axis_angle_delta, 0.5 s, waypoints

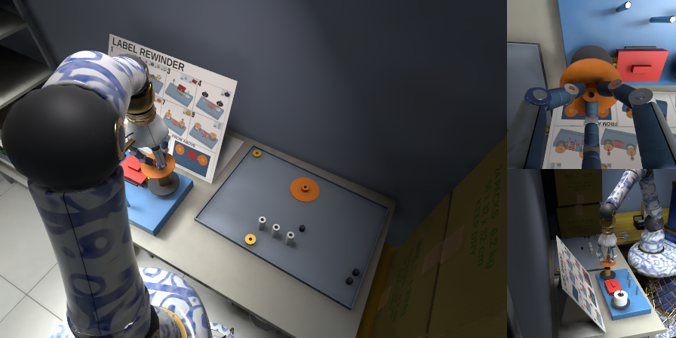R 448 82 145, 1 0 -100, 76 65 0, 15, tips 0 -16 146, 13 8 146, -13 8 146. Camera -12 -192 756, 61 5 -79, 12 -99 4

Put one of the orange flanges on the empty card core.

position: 0.0 0.0 -1.2; gripper: 0.0; thumb: 0.0 1.4 -0.8; index: -1.6 -1.2 -1.0; middle: 1.5 -1.1 -0.9
